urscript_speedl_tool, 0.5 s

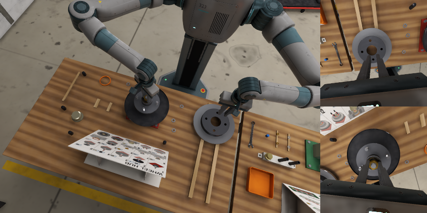R -16 879 427, 0 100 0, -64 0 76, 29. L 372 841 334, 0 100 0, -96 0 29, 20. Base. Camera 1044, 6 92 39, 100 -6 0

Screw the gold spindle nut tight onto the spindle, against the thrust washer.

speedl(in_tool([0.000, 0.000, 0.002, 0.01, 0.00, 2.04]), a=5) # right
rq_move(255) # right
speedl(in_tool([0.000, 0.000, 0.000, 0.00, 0.00, 0.00]), a=5) # left
rq_move(216) # left
set_base([0.000, 0.000, 0.000])
